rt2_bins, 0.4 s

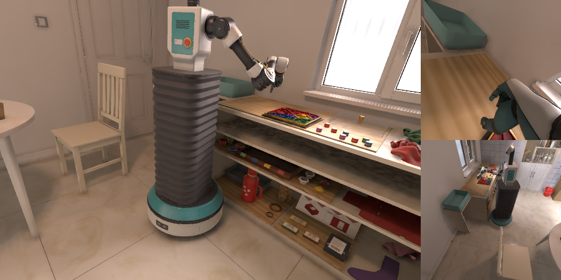R 482 -381 951, -1 12 -99, 98 19 2, 25, tips 15 19 125, 15 74 125, 7 44 74, -10 40 66, -21 39 59. Base. Camera -1127 -733 1215, 82 41 -40, 48 -88 7

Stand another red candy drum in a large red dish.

0 129 120 111 125 128 124 187 128 128 128 128 128 128 128 128 128 128 128 128 128 128 128 128 128 128
